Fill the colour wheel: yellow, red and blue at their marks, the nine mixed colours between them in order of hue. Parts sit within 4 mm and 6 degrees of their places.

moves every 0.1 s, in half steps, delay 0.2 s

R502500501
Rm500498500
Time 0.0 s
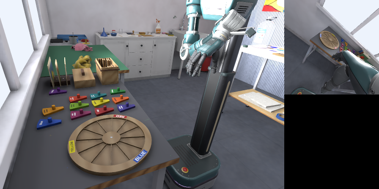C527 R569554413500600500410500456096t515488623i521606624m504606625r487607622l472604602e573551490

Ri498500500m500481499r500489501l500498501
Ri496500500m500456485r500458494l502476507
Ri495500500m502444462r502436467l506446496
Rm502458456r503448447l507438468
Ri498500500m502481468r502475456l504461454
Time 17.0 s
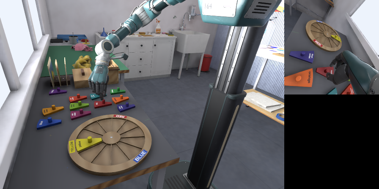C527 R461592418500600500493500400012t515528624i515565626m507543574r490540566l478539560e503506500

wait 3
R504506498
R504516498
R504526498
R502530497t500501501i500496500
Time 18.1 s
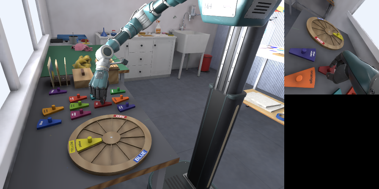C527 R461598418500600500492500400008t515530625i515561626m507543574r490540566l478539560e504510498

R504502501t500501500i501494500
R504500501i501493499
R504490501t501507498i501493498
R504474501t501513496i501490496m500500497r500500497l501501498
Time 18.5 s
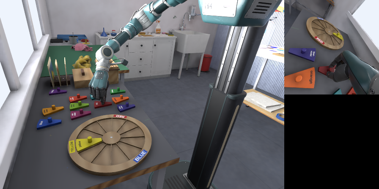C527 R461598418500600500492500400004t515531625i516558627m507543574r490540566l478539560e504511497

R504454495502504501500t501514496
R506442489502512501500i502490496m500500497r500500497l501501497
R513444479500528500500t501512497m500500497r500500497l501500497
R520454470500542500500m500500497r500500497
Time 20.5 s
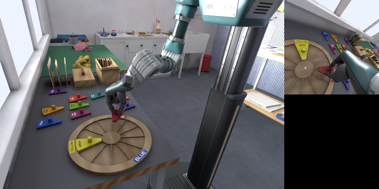C527 R482586378500600500407500537003t515533625i516557626m507545563r490542556l478542551e538553445

R504524498
R503514500
hold
hold
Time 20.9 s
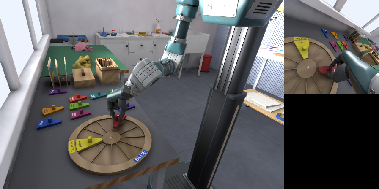C527 R482592377500600500409500542003t515533625i516557626m507545563r490542556l478542551e540553441

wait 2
R500502500501500498500
R498506499503502500500
R500512497503502500500
R501518498
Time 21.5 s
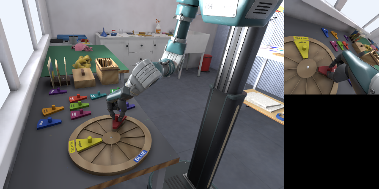C527 R482593377500600501409500542003t515533625i516557626m507545563r490542556l478542551e540553442

R503518500
R503514500
R503506500t502511497r499501500
hold
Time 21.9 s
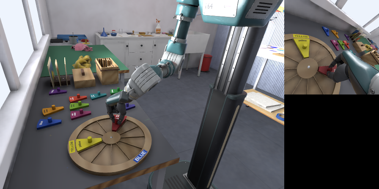C527 R482596377500600502409500542003t515533625i516557626m507545563r490542556l478542551e540553441

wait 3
Rt501506499i501494499
Rt499500500i500499500
Rt500499500i500501500
Rt500499500i500502500
Rt501498500i500503500
Rt500497500i499504500
Rt500494499i499510499m500500503r500499502l500499503
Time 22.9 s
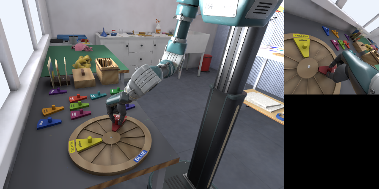C527 R482596377500600502409500542006t515531625i516558626m507545563r490543556l478542551e540553441

Rt500497499i498510499m500500505r500498506
Rt500499500i498509499m500497506r500499505l501498506
Rt500501500i499502500m499499506l501499503
Ri500498500m499501504r500500502
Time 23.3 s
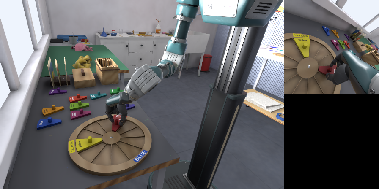C527 R482597377500600502409500542014t515527624i515567625m507544567r490541560l478541553e540553441

R504496498m500501504r500500502l500500502
R505492496m500500502l500500503
R505484496i500498500m500500502r500500502l500500502
R498470499m500500502r500500502l501500502
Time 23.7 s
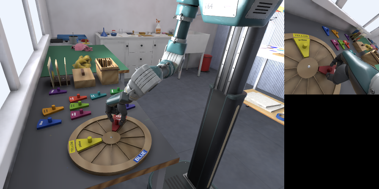C527 R482596377500600502409500542013t515528624i515567625m506544572r490541563l478539557e540553441

R489450502500502500500
R472448501e470496490
R456460500500504500500r500499501e461492486
R431476499500506500500e451490482
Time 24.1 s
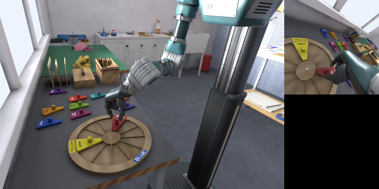C527 R481589377500600501410500543012t515528624i515566625m507543574r490541565l479539559e540553440

R411488499500506500500
R396496500500506500500
R388498500499508502500
R384498499499510502500
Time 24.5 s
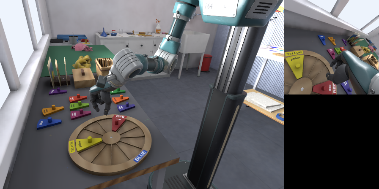C527 R465585377501600502411500546012t515528624i515566625m507543574r490540566l479539559e530551436

R382498498499510502500
R384498499499508502500e423460466
R390498501499508502500
R402502502499508502500
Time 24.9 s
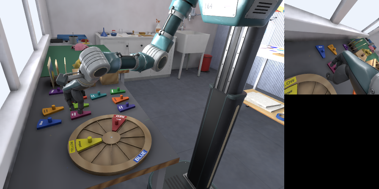C527 R441585377501600501414500552012t515528624i515566625m507543574r490540566l479539559e517546429

R420514501499506502500
R443524500499504502500
R466530499
R486524499
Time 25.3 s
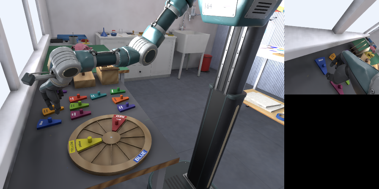C527 R422587377501600500417501556012t515528624i515566625m507543574r490540566l479539559e504538422

R497512498
R503502500
hold
hold
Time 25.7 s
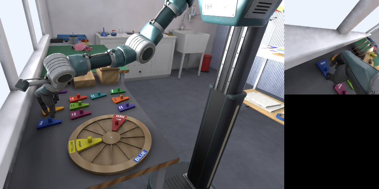C527 R418591377501600500417501556012t515528624i515566625m507543574r490540566l479539559e501535419

hold
R498508503
R494518505
R494528505
R499528502t500503500i500498500
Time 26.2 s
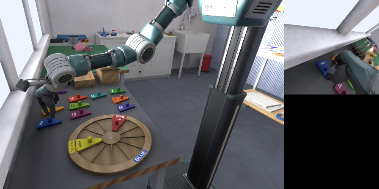C527 R418592377500600500417500556012t515528624i515566625m507543574r490540566l479539559e501535419

R503524500t500505500i500496500
R501514498t500505500i500496500
R503506500t500505500i501495500
Rt500505500i501495500
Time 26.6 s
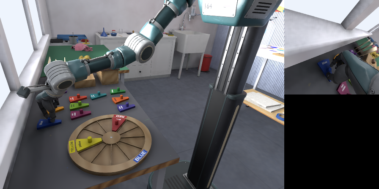C527 R417598378501600500417501556009t515530624i515564625m507543574r490540566l479539559e501534418

Rt500505500i501495500
R503496500t500501500i500499500
R503486500t500505498i500495498m500500499r500500499l500500499
R503472500t501509497i501491497m500500497r500500497l500500497
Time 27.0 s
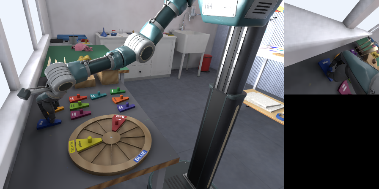C527 R417599378500600500417500556003t515534625i516560626m507543574r490540566l479539559e501534417

R510454497500496500500
R518444493500488500500t501509497m500500497r500500497
R534446488500474500500m500500497r500500497l501501498
R551454481500458500500m500500497l501501498e522528554
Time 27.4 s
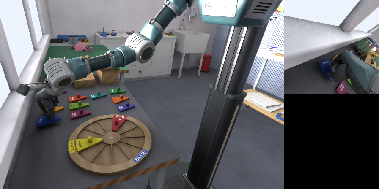C527 R418594377500600500417500556002t515535624i516559625m507544572r490540563l479539557e501535419

R575474473502442501500m500500497r500500497l501501498e519528581
R591488465500428500500m500500497r500501497l500500498e521524590
R603502462500418500500e534526582
R608500458498414499500i501491497m500500497r500501497l500500498
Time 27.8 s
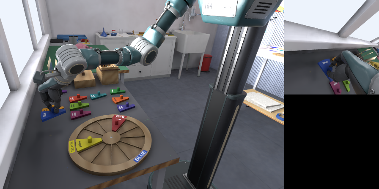C527 R427585374500600500405500532002t515535624i516559625m507544569r490540560l479540555e505540430

R609500456500412500500
R608498455500412500500m500500497r500501498l500501498
R609502456500412500500
R609502456498412499500
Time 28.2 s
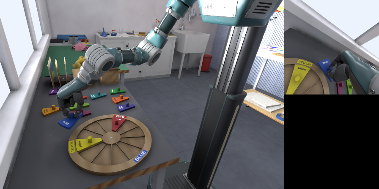C527 R448584366500600500403500474002t515535624i516559625m507544566r490541557l478540552e511544445

R609500456498412499500m500501498r500501499
R606498457498412499500
R602498459498416499500
R596500461501420498500
